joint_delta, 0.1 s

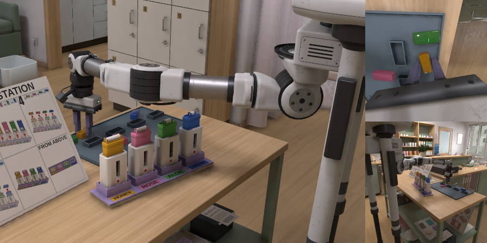R joints -26 91 99 60 -95 -83 -126, 896 -38 29, 0 1 -100, 100 5 0, 29. Torso joints 663. Base. Camera 18 1185 702, 37 -84 -39, -91 -42 5

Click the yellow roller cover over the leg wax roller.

R500497501501503503500500 B500500500
